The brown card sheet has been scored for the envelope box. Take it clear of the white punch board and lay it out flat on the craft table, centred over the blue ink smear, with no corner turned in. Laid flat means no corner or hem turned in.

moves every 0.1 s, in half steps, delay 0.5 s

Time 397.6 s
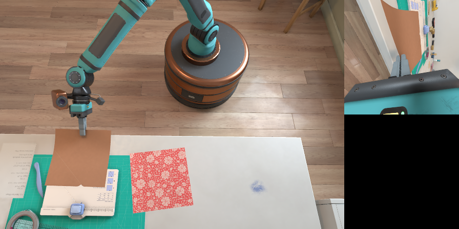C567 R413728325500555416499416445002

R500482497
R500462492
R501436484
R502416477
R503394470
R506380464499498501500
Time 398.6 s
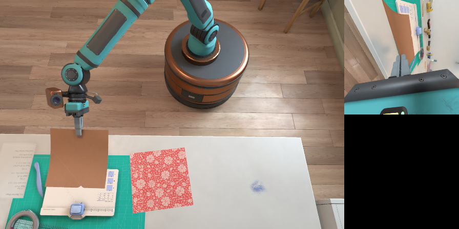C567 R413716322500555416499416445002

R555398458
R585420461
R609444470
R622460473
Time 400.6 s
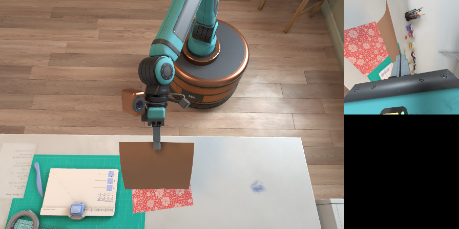C567 R495673296501554416500416446002

R628508479
R628510479
R628512479
R629514477500498500500
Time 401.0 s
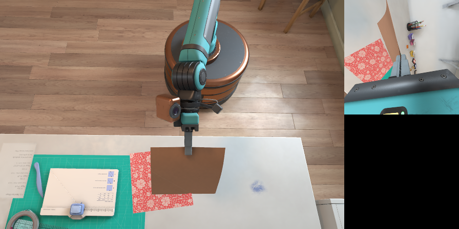C567 R518674293501554416501416446002

R628516476
R628516473
R628516473
R625518473
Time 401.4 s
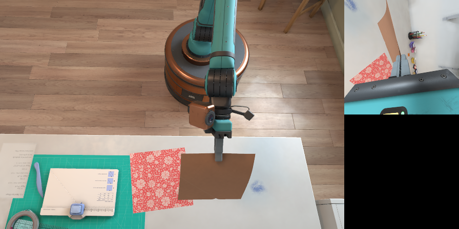C567 R541676288501555416501416445002

R614520477
R597516480499498499500
R574512484
R550506489
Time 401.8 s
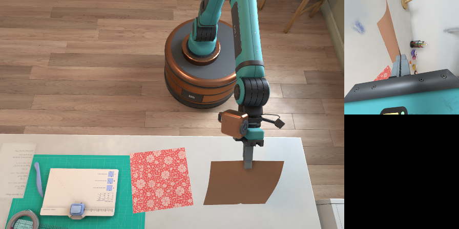C567 R565679284502555416501416445002

R528502496
R511500500
hold
hold
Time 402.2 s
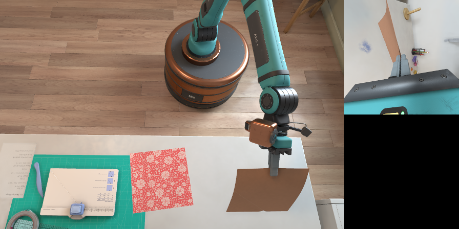C567 R584683279502555416501416445002

hold
hold
hold
R499510516504500501500
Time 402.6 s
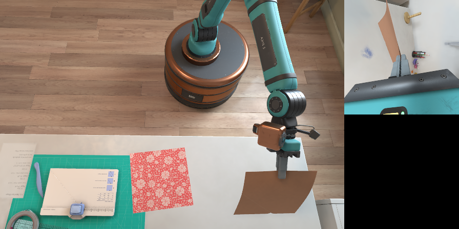C567 R589684278503554416501416446002

R500524530507500501500
R501544547510500501500
R501558555510500501500
R500572559513500501500
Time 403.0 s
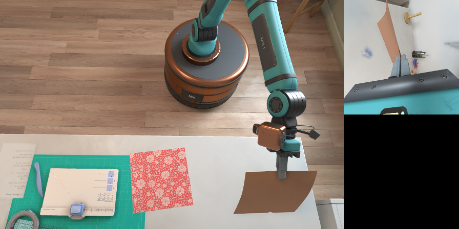C567 R589684278503554416501416446002

R500578559513500501500
R501586555513500501500
R501588550511500500500
R502592542511498500500
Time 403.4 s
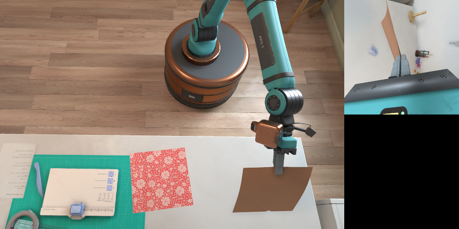C567 R589690283502558419501419442002

R500592535510498501500
R501588528507500501500
R501576523
R501558517
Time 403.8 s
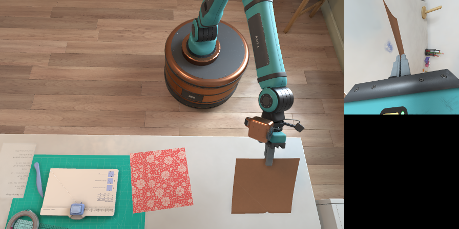C567 R589705293502564423502423436002

R500540511
R500520506
hold
hold
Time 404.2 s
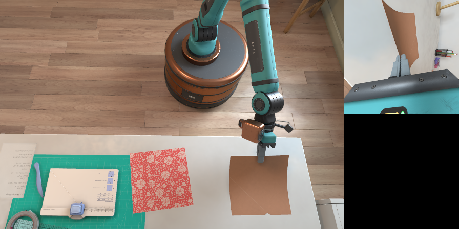C567 R589722299502568426502426432002

hold
R501498501501500501514
hold
hold
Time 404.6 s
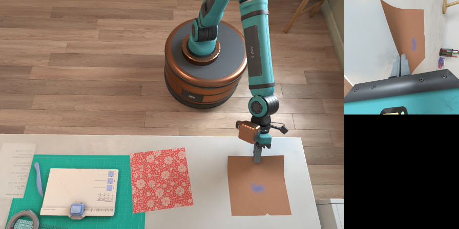C567 R589729300502568426502426432002

R500496503
R500496503499500499513
hold
R500496506
R501496517
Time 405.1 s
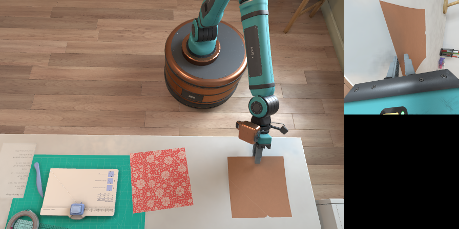C567 R589729300502568427502427432016

R500492533500500500507
R499486554
R499472569500500500534
R499452584
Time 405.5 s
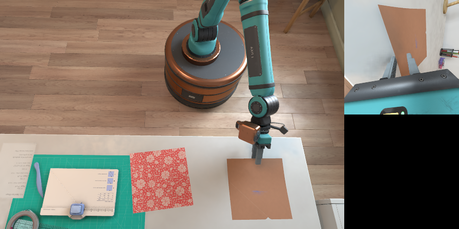C567 R589729300502568427502427432029

R499432586501500501540
R499414581501500501540
R499408569
R499420551
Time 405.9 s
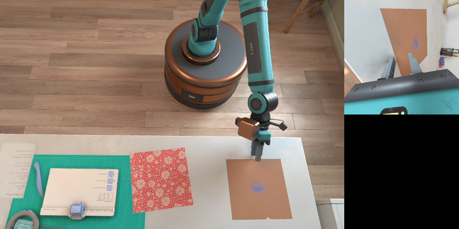C567 R589728305502568427502427432036

R500440533
R501466517
hold
hold
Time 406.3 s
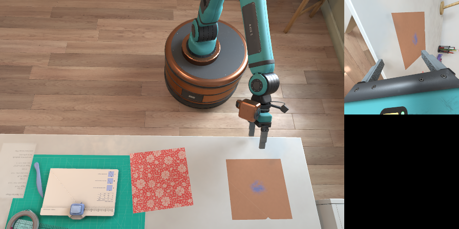C567 R588718319502568427502427432109

hold
hold
hold
hold
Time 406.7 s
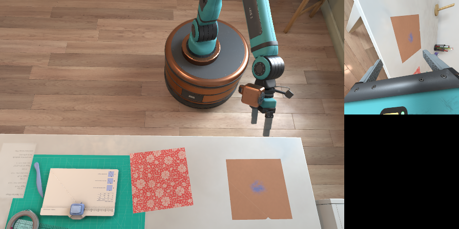C567 R588706326502568427502427432110

hold
hold
hold
hold
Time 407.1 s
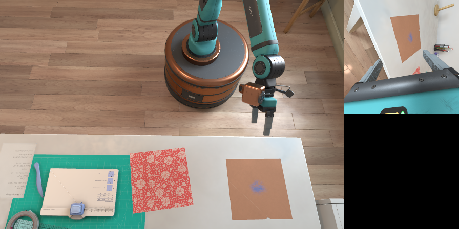C567 R588706326502569427502427431110

hold
hold
hold
hold
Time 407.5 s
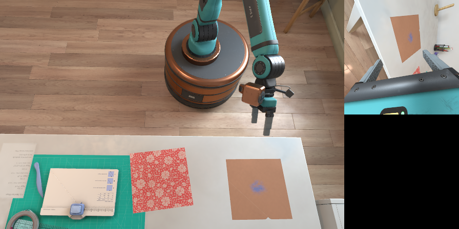C567 R588706326502569427502427431110

done
